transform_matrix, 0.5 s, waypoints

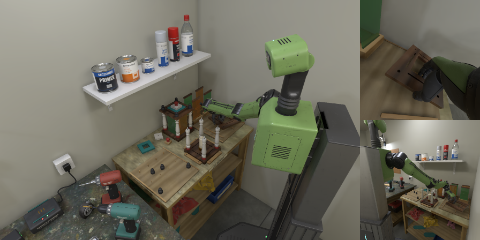R 386 -634 70, -1 1 -100, -64 -77 0, 42, tips 14 19 124, 23 76 125, 6 76 125, -10 38 59. Base. Camera 163 712 1067, 30 -76 -58, -94 -33 -5
matrix: 0.765 -0.643 -0.011 0.386 -0.643 -0.765 0.007 -0.634 -0.013 0.001 -1.000 0.070; gripper: 0.042; thumb: 0.014 0.019 0.124; index: 0.023 0.076 0.125; middle: 0.006 0.076 0.125; ring: -0.010 0.038 0.059
base: 0.000 0.000 0.000

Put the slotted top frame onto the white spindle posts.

matrix: 0.908 -0.415 0.063 0.451 -0.408 -0.908 -0.095 -0.647 0.097 0.061 -0.993 0.216; gripper: 0.027; thumb: 0.019 0.055 0.112; index: 0.022 0.056 0.120; middle: 0.005 0.057 0.119
